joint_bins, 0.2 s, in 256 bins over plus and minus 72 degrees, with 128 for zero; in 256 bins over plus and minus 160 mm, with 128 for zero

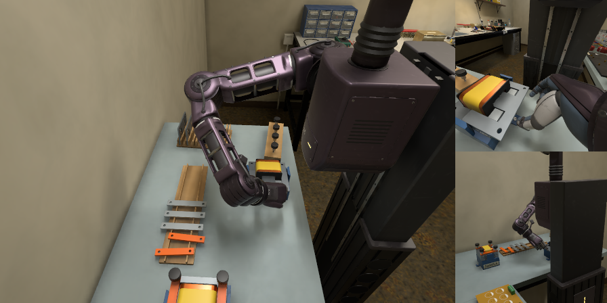R joints 80 -3 -120 110 -61 81 116, 180 -14 90, 0 -57 -82, -100 -1 0, 30, tips 13 10 104, 13 69 106, 6 36 62, -8 33 56, -18 33 50. Torso joints 747. Base. Camera 280 472 662, 4 -75 -66, -100 -6 1

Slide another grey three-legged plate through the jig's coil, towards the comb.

125 129 127 127 125 128 127 96 128 128 128 128 128 128 128 128 128 128 128 128 128 128 128 129 128 128 128
